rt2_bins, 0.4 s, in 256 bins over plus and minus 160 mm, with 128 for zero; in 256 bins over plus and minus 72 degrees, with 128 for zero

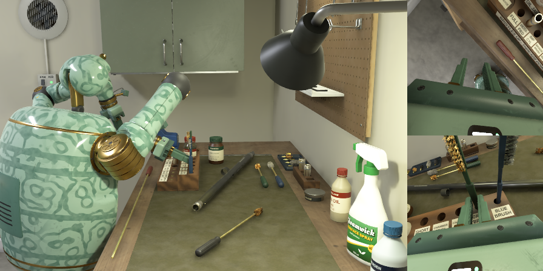R 480 -99 997, 58 -69 -44, -77 -64 -2, 12. L 432 241 1061, 38 0 -93, -20 -98 -8, 33. Base. Camera -550 -1213 1397, 69 69 -20, 71 -71 -1

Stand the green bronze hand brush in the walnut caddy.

0 128 127 117 128 128 128 254 128 128 128 128 128 128 179 128 128 128
